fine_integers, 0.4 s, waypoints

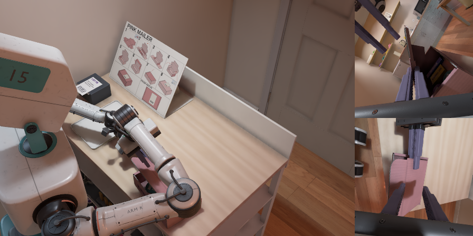R 401 -18 223, 31 2 -95, 95 8 31, 46. L 419 37 131, 19 -98 -9, -61 -5 -79, 6. Base. Camera 63 -796 1274, 34 61 -71, 87 -49 0
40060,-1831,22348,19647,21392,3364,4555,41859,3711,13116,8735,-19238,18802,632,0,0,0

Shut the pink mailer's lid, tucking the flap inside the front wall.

38871,-1852,20639,19647,21439,3399,4555,41861,3721,13099,8715,-19185,18852,1,1,10,3
